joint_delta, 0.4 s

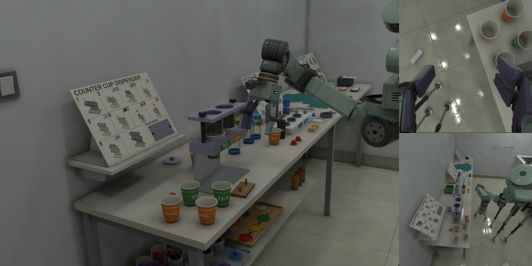R joints 19 111 -60 108 -69 93 28, 548 331 319, 12 31 -94, 94 -34 0, 90. Torso joints 607. Base. Camera 47 1440 682, 52 -80 -29, -85 -53 -4

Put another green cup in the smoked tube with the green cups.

R545438427524432460467500 B500500500
